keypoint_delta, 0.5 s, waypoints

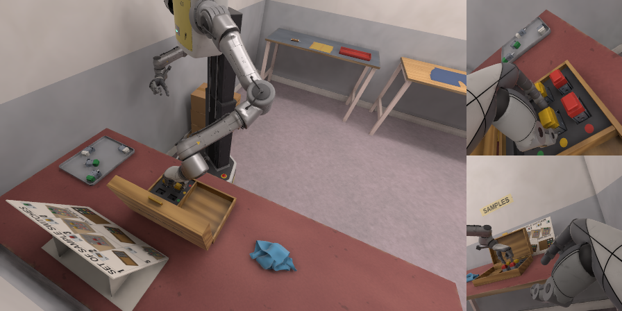R -354 684 1151, 59 37 -71, -59 -40 -70, 21, tips 14 25 134, 16 76 136, 7 47 80, -11 44 71. L -172 778 555, 0 100 0, 91 1 -41, 21, tips 14 -25 134, 17 -76 136, 7 -47 79, -11 -44 71. Base. Camera 847, 7 71 70, 100 -10 0

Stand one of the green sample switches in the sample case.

R500500500t500500500i500500500m500500499r500500499 L553355502497499501505499498t500500500i500500500m500500501r500500501
